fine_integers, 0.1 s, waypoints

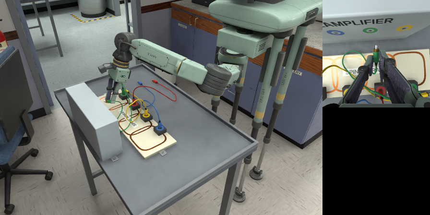R 764 -211 952, 35 -9 -93, -21 -98 1, 12. Base. Camera 1191 581 1531, -54 -61 -59, -74 67 -2
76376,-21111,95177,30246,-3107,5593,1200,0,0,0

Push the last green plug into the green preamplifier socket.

76799,-20363,94777,30535,-2094,5760,15,-40,-32,-1
